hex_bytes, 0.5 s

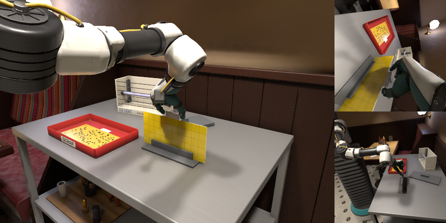R 10 232 665, 31 86 41, -79 -1 61, 38, tips 15 10 124, 15 83 126, 6 44 74, -10 40 66, -22 39 59. Base. Camera 367, -1 32 95, 100 2 0

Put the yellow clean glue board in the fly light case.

800800800800800800B9080284E800801787800800800800800800800800800800800800800
